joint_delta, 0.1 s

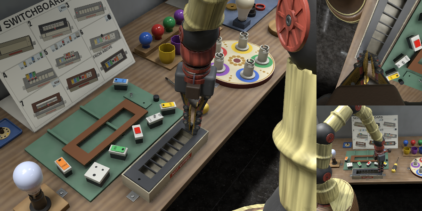R joints 36 20 37 99 1 24 -158, 433 -292 840, 0 0 -100, 85 52 0, 8. Torso joints 248. Camera 27 243 1533, 51 -52 -68, -72 -69 -1

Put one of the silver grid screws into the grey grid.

R497503500497499499794498
